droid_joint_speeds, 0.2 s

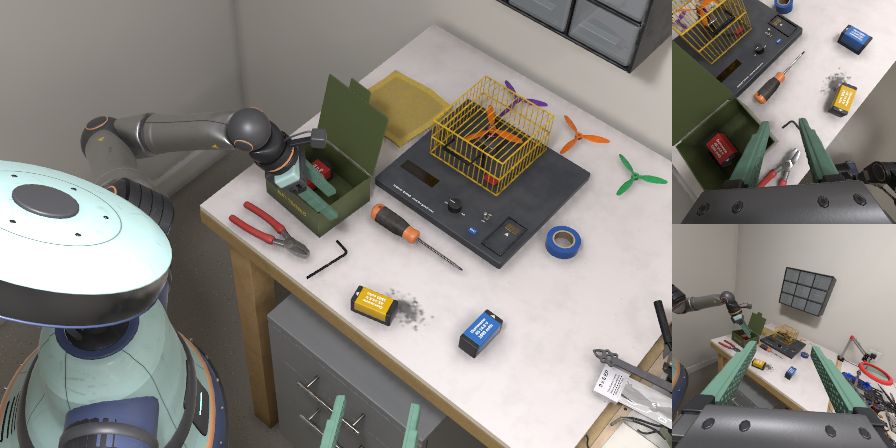R joints 38 26 9 127 -80 84 -21, 379 -112 377, 26 96 -11, 96 -24 15, 80. L joints -41 58 55 139 -113 83 22, 338 411 132, 54 2 -84, 2 -100 0, 42. Torso joints 380. Camera 312 -649 1445, 2 61 -79, 100 -4 0

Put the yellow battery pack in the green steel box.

[-0.01, 0.00, 0.00, 0.00, 0.00, 0.00, -0.01, 0.00, 0.08, 0.44, -0.32, -0.04, 0.28, -0.23, -0.15, 0.47, 0.002]
